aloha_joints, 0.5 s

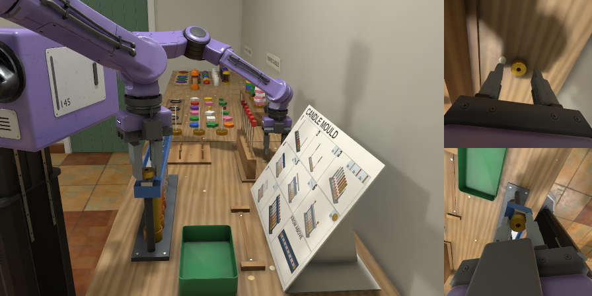R joints 143 39 43 130 98 73 -93, 371 -146 202, -1 0 -100, -65 -76 0, 28. L joints 102 56 47 70 -50 -73 -43, 551 466 43, 0 0 -100, 94 34 0, 51. Torso joints 764. Base. Camera 685 -730 498, -25 90 -35, 96 27 2
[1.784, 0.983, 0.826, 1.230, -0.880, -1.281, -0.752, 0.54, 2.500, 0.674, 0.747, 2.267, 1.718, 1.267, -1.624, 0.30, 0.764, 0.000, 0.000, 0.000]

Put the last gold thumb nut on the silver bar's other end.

[1.738, 0.956, 0.826, 1.194, -0.876, -1.241, -0.777, 0.42, 2.497, 0.672, 0.746, 2.266, 1.716, 1.263, -1.622, 0.19, 0.764, 0.000, 0.000, 0.000]
